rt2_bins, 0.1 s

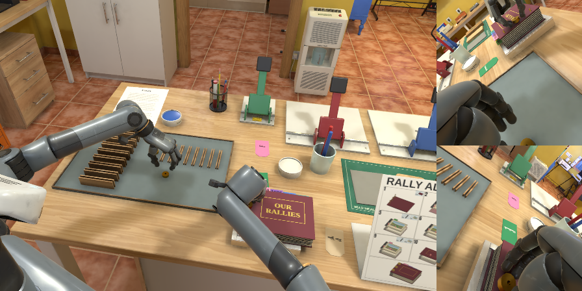R 617 -102 91, -2 -1 -100, 99 14 -2, 29, tips 16 24 123, 26 70 124, 6 70 125, -13 40 66. L 639 227 69, 0 2 -100, -41 91 2, 36, tips 16 -21 124, 26 -73 125, 6 -73 125, -13 -40 66. Base. Camera 12 -329 870, 66 37 -65, 50 -86 3

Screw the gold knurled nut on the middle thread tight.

0 128 128 128 128 128 165 177 128 128 128 128 128 128 128 128 128 128 128 128 128 128 128 128 128 128 160 128 128 128 128 128 128 128 128 128 128 128 128 128 128 128
